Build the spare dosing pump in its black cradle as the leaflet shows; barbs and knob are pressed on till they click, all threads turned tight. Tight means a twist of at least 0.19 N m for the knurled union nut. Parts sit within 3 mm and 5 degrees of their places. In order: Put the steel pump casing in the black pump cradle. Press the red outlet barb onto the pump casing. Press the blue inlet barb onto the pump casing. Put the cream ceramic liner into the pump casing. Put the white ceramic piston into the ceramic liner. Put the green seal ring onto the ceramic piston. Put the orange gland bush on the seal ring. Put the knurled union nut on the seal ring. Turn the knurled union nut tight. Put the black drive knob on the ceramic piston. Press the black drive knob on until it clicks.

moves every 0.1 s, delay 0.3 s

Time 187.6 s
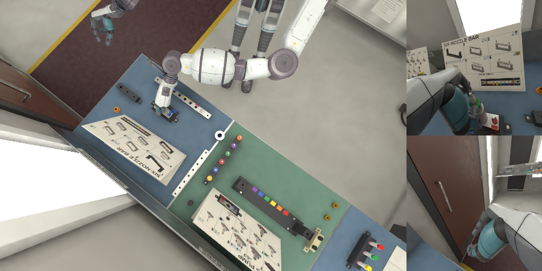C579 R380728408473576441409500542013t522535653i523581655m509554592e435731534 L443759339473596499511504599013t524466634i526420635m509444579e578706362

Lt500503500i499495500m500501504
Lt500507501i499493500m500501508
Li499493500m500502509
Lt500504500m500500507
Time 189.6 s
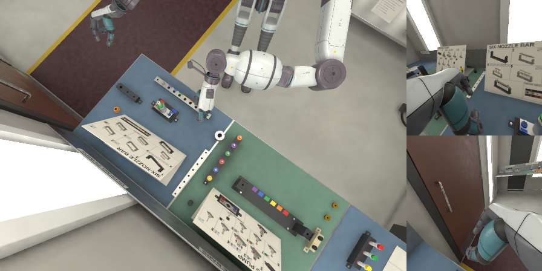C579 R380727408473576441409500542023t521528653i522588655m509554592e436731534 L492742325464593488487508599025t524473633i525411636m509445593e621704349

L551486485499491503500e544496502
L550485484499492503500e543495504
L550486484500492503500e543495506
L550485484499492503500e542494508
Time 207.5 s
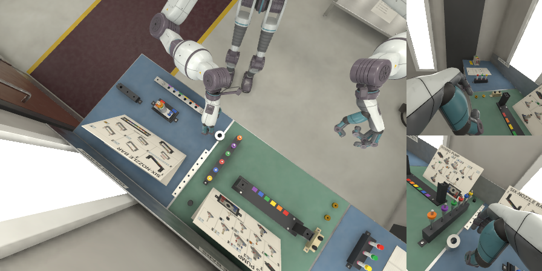C579 R511755312509599495461498408060t522518653i534598655m509598654e450737428 L632700282463576447418500558025t524473633i525411636m509445593e724682389

R510516494501494503500e505499494
R505508497500497501500
R502503499
hold
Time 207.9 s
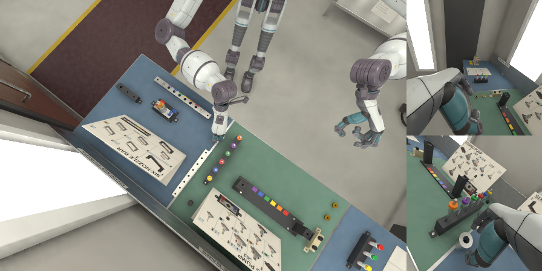C579 R518767307500600500476500403060t522518653i534598655m509598654e457738423 L632700282463576447418500558025t524473633i525411636m509445593e724682389

hold
hold
hold
R499506497
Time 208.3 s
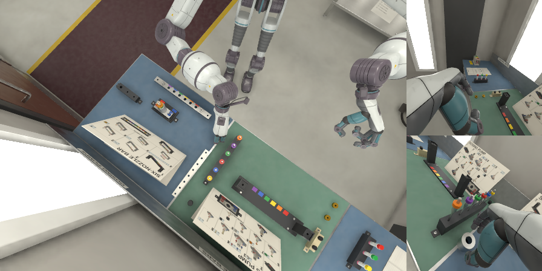C579 R519769306500600500478500403060t522518653i534598655m509598654e457738422 L632700282463576447418500558025t524473633i525411636m509445593e724682389

R499513493
R499518492
R499519493
R499520496
R500519499499499500500t500502500i500498500m500498500
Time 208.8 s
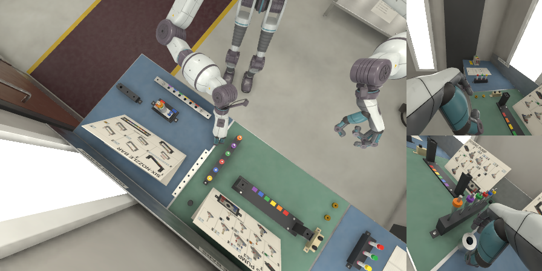C579 R519772304500600500478500403060t522518653i534598655m509598654e458739422 L632700282463576447418500558025t524473633i525411636m509445593e724682389

R500516500t500505500i500495500m500495500
R500513500i500495500
R500507500t500504500i500494500m500495500
Rt500504500i500494500m500495500
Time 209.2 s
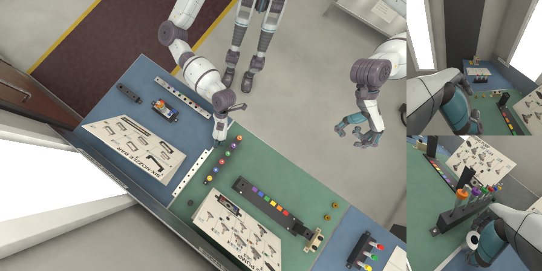C579 R519781303500600500479500402058t522518653i534597655m509597654e460742423 L632700282463576447418500558025t524473633i525411636m509445593e724682389

R500500500i500494500m500495500
Rt500499500i500499500m501500500
Rt500510499i499495499m500496499
Rt501521496i499490498m500491497
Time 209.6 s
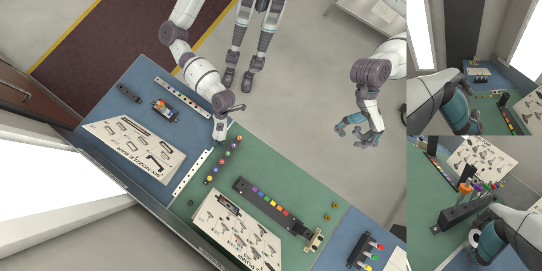C579 R519783303500600500479500402047t522523653i534590655m509591655e461743424 L632700282463576447418500558025t524473633i525411636m509445593e724682389

R500499500t502529493i498485496m499486495
R499490501
R497479501500501500500t502529493i498484496m499485496e494491496
R490467505e488486497
R483459509500502500500e483484501
R478455512500502500500e481483503
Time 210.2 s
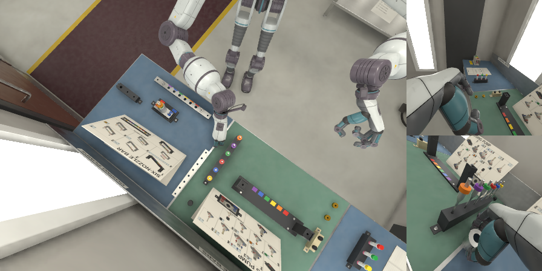C579 R519782303500600500479500402043t522525653i534589654m509590654e460743424 L632700282463576447418500558025t524473633i525411636m509445593e724682389

R477453513501502500500e481481503
R475452513501503500500e481480504
R474452513500503500500e481480504
R472455515500503500500e479481507
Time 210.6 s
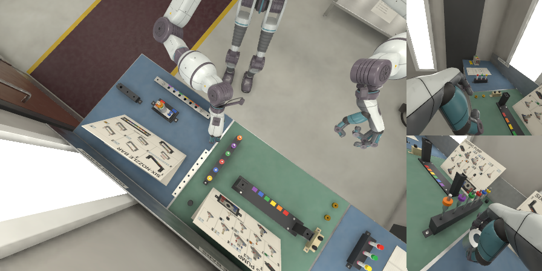C579 R513766306500600499476499403043t521525653i534588654m508589654e454736424 L632700282462576447418500558025t524473633i525411636m509445593e724682389

R468460517501503500500e478481511
R462466519501503500500
R457472522501503500500
R454484524501503500500
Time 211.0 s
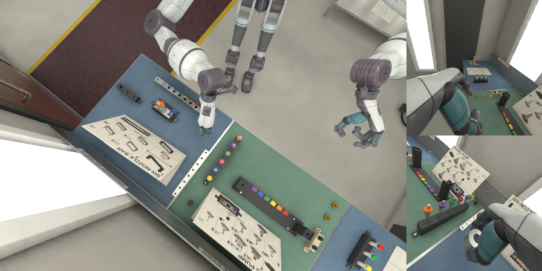C579 R501747312500600499472499404043t521525653i534588654m508589654e445729427 L632701282462576448418500558025t524473633i525411636m509445593e724682389

R453492525500503500500
R452497525500503500500e474488539
R452499525e475486540
R452498525501502500500e478485541
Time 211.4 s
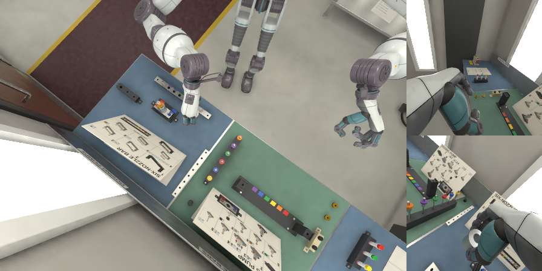C579 R484735321500600500468500405043t521525653i534588654m508589654e434722437 L632700282462576447418500558025t524473633i525411636m509445593e724682389

R453499525501503500500e480485540
R456498523500503500500e483485538
R462501521500502500500e486487534
R470498515500502501500e490487525
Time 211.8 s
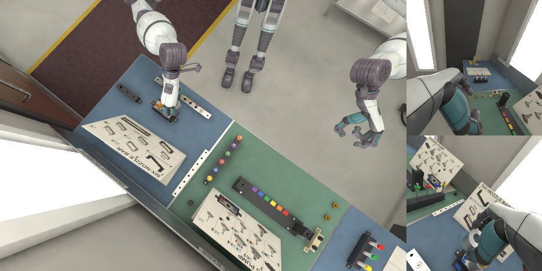C579 R463735332500600500465500406043t521525653i534588654m508589654e424717454 L632700282462576447418500558025t524473633i525411636m509445593e724682389

R480499510
R491499505
R497499502
hold
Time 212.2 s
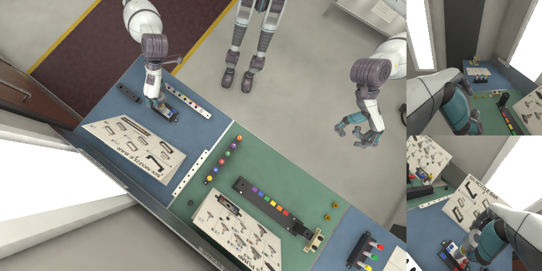C579 R446735340500600500461500408043t521525653i534588654m508589654e418711469 L632700282462576447418500558025t524473633i525411636m509445593e724682389

hold
hold
hold
hold
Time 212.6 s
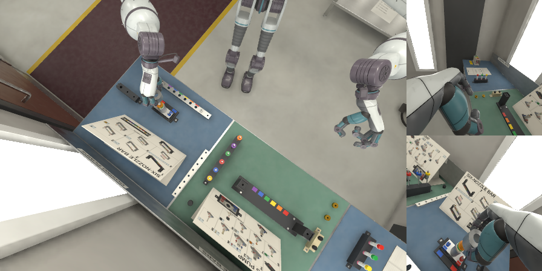C579 R443735341499600500461500408043t521525653i534588654m508589654e417710471 L632700282463576447418500558025t524473633i525411636m509445593e724682389

hold
hold
R501498500
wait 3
R498504494500500499500
R497510489500500498500
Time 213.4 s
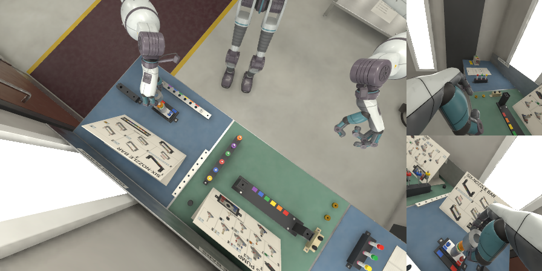C579 R444734342499600500461500408043t521525653i534588654m508589654e417710471 L632700282463576447418500558025t524473633i525411636m509445593e724682389

R498515491
R499518497
R500519501
R501519502
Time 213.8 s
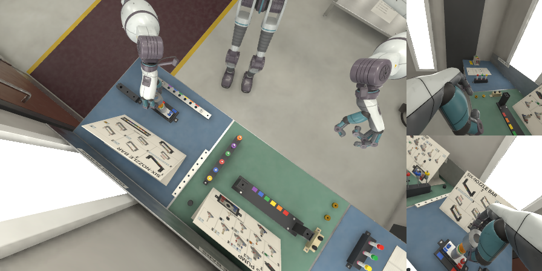C579 R443738339501600500461501408043t521525653i534588654m508589654e418711469 L632700282463576447418500558025t524473633i525411636m509445593e724682389

R500518501
R500518500
R500514499
R500510499
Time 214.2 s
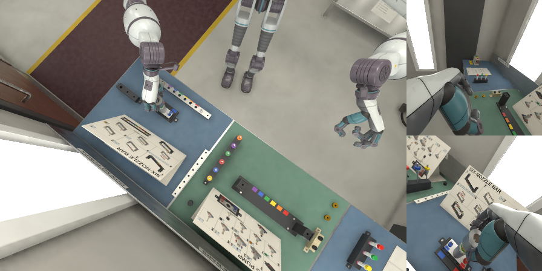C579 R443746339501600500461501408043t521525653i534588654m508589654e419714470 L632700282463576447418500558025t524473633i525411636m509445593e724682389

R500505500
hold
R501498501
hold
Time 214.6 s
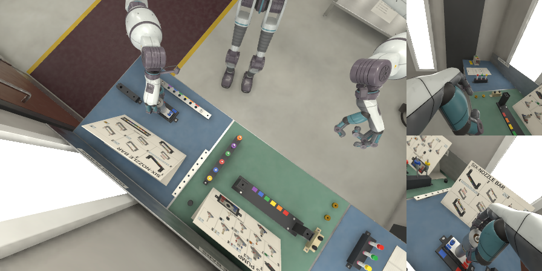C579 R443752338501600500461501408043t521525653i534588654m508589654e419716471 L632700282463576447418500558025t524473633i525411636m509445593e724682389

L500500500
R500501500
R500503500
R500504500
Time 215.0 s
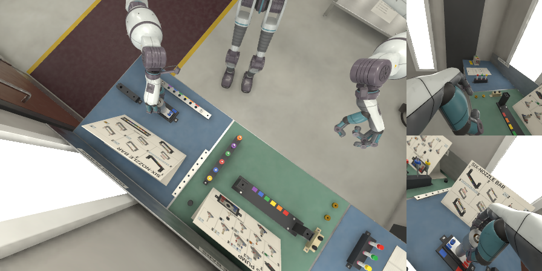C579 R443752338501600500461500408043t521525653i534588654m508589654e419717472 L632700282463576447418500558025t524473633i525411636m509445593e724682389

R500504500
R501504500
R501504500
R500504500
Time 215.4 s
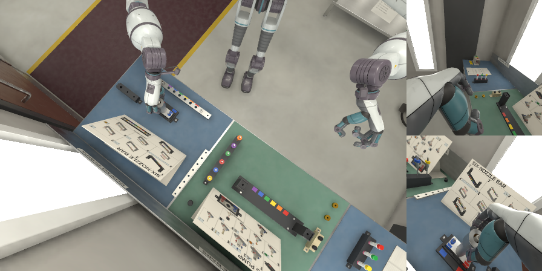C579 R443754338501600500461500408043t521525653i534588654m508589654e420717472 L632700282463576447418500558025t524473633i525411636m509445593e724682389

R500505500
R500505501
R500505501
R500499500
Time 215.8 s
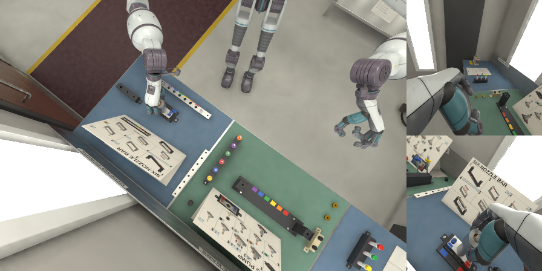C579 R443756338501600500461500408043t521525653i534588654m508589654e420718472 L632700282463576447418500558025t524473633i525411636m509445593e724682389

hold
hold
R499499501
hold
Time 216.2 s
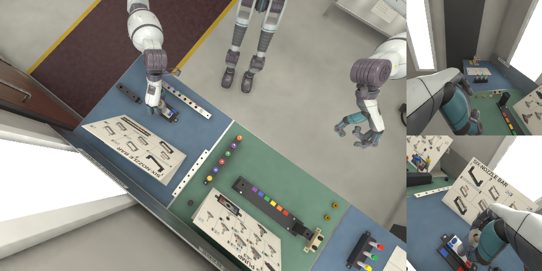C579 R443756338501600500461501408043t521525653i534588654m508589654e420718472 L632701282463576447418500558025t524473633i525411636m509445593e724682389

hold
R500492500
R500485500
R500480500
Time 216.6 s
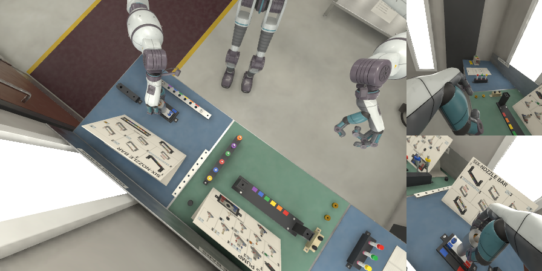C579 R443756338501600500461501408043t521525653i534588654m508589654e420718472 L632700282463576447418500558025t524473633i525411636m509445593e724682389

R501479500
R501478500
R500479500
R500480500
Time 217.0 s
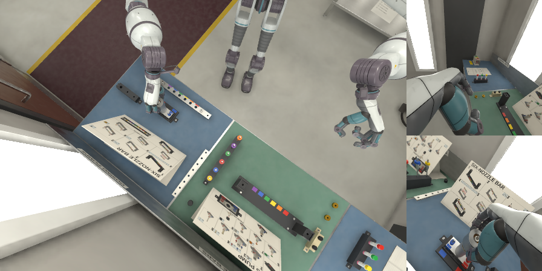C579 R443751338501600500461500408043t521525653i534588654m508589654e419717472 L632700282463576447418500558025t524473633i525411636m509445593e724682389

R500480500
R501480501
R501481502
R502485506
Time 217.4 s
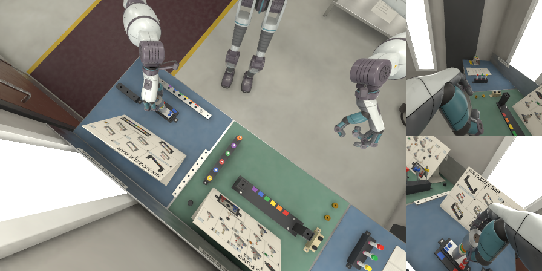C579 R443742338501600500461500408043t521525653i534588654m508589654e419714470 L632700282463576447418500558025t524473633i525411636m509445593e724682389

R503491510501501501500
R502496508
hold
R500499501
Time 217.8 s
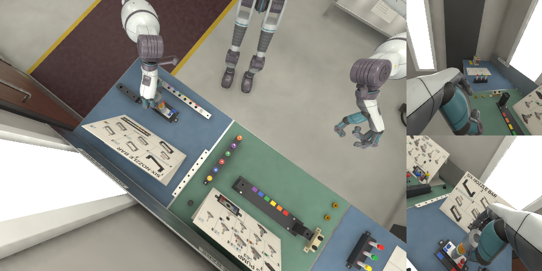C579 R444736340501600500461500408043t521525653i534588654m508589654e418712469 L632700282463576447418500558025t524473633i525411636m509445593e724682389

hold
hold
hold
R498503495499500499500
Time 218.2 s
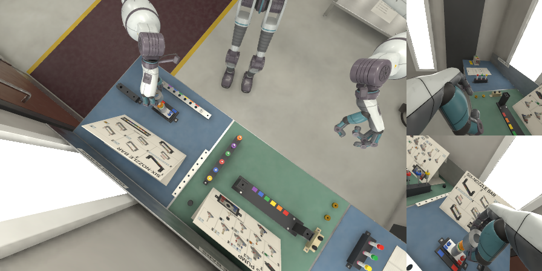C579 R444735342500600501460501408043t521525653i534588654m508589654e417711470 L632700282463576447418500558025t524473633i525411636m509445593e724682389

R496508490
R497514491
R498517496
R500519500
R501518501e500503506
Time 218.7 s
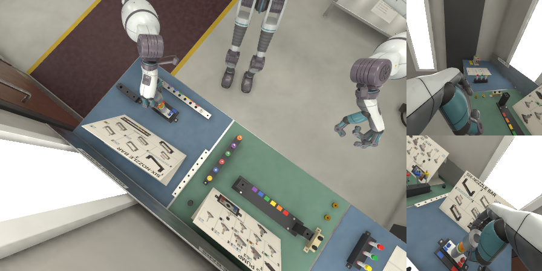C579 R443737340501600500460501408043t521525653i534588654m508589654e418712469 L632700282463576447418500558025t524473633i525411636m509445593e724682389

R501518501
R500517500
R500515500
R500511500
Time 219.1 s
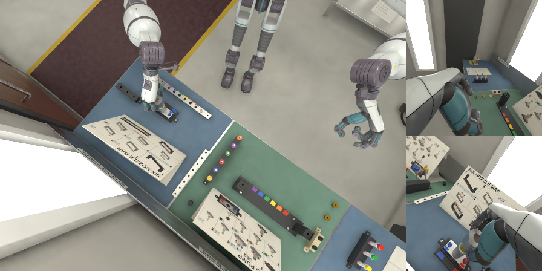C579 R443745339501600500460501408043t521525653i534588654m508589654e419715470 L632700282463576447418500558025t524473633i525411636m509445593e724682389

R500505500
hold
hold
hold
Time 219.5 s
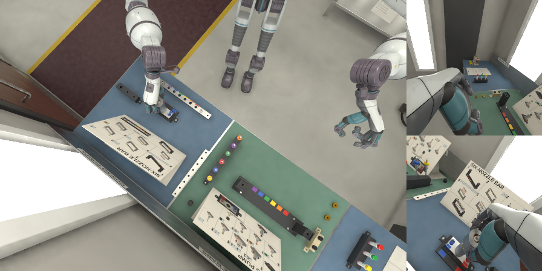C579 R443752339501600500460500408043t521525653i534588654m508589654e419717472 L632700282463576447418500558025t524473633i525411636m509445593e724682389

hold
R500501500
R500503500
R501505500
R501504500
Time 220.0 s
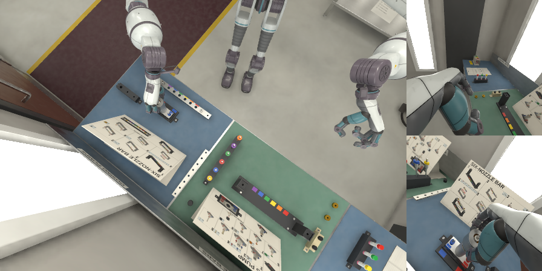C579 R443752339501600500460500408043t521525653i534588654m508589654e420717472 L632700282463576447418500558025t524473633i525411636m509445593e724682389

R500504500t503530492i498485497m500485495
R500504500
R500505501
R500504501
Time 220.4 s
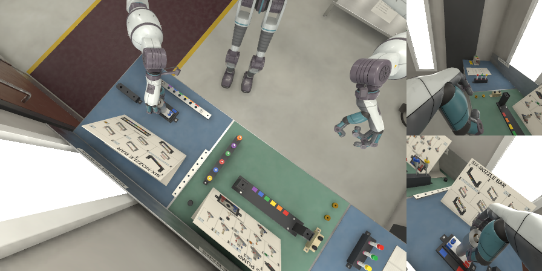C579 R443755338501600500460500408043t521525653i534588654m508589654e420718472 L632700282463576447418500558025t524473633i525411636m509445593e724682389

R500504500
R500504500
R500506500
R500504499
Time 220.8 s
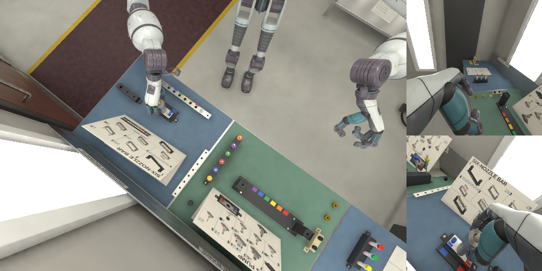C579 R443757339501600500460500408043t522525653i534588655m508589654e420718473 L632700282463576447418500558025t524473633i525411636m509445593e724682389

R500499499
hold
hold
hold
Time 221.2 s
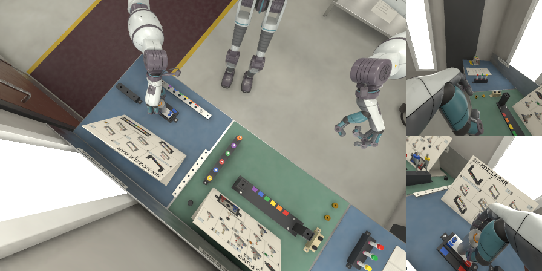C579 R443758339501600500460500408043t522525653i534588655m508589654e420719473 L632700282463576447418500558025t524473633i525411636m509445593e724682389

hold
hold
R500500499500512500500t503528493i498487497m500487496
R500500499500524500500t503525494i498488497m501489496
R500500499501535500500t502522495i498489498m501490497
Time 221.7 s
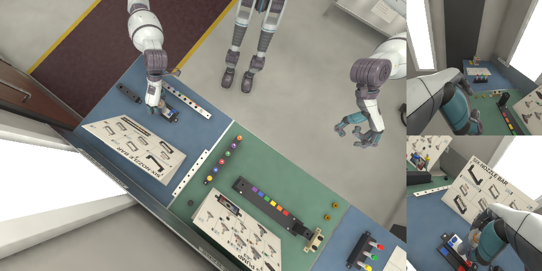C579 R443758339501600500460500408043t522525653i534588655m508589654e420719473 L632700282463576447418500558025t524473633i525411636m509445593e724682389

R501500499501542500500t502521496i499490498m500491497
R501500499501541500500t502519496i499491498
R501501499501534501500t502514498i499493499m500493499e520515465
R502500499502522501500t501505500i499498500m500498500
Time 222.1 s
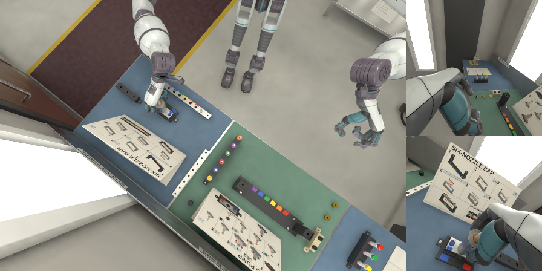C579 R443758339502600500428501431044t521525653i533588655m509589654e424724467 L632700282463576447418500558025t524473633i525411636m509445593e724682389

Rt501500500i500501500m501500500
R501501499501492500500t501499500
R501501500500478500500i500501500m500500499
R500501501499465500500t500499500
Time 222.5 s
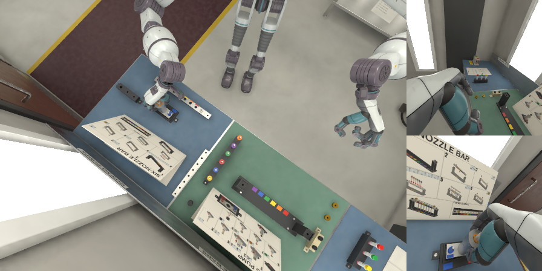C579 R443758338502600499406501466045t520524653i533589655m509590655e432731455 L632700282463576447418500558025t524473633i525411636m509445593e724682389

R500500501499456500500t500497500i500503500m500502500e475475540
R499500501499452499500t500495500i500506500m500505500
R499499501499452499500
R499500501498455498500t500499500m500502500e484473525
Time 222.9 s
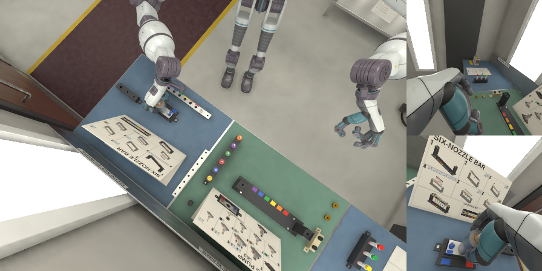C579 R443758338501600501425501434048t522522653i533590655m509592654e427728461 L632700282462576447418500558025t524473633i525411636m509445593e724682389

R499499500498459498500t500502500
R499499500498461498500e491482507
R499500500499462498500
R498500500499463499500
